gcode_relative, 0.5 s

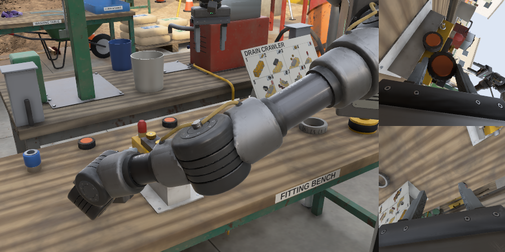R 498 -152 1153, 0 0 -100, 87 50 0, 68. L 591 251 949, 3 -98 -20, 17 -20 97, 55. Base. Camera 207 1019 1448, 27 -87 -42, -96 -29 -1

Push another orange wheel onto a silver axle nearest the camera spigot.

T2 G91 G1 X-17.8 Y-13.4 Z-42.0 A-0.9 B0.8 C0.3 S44.9
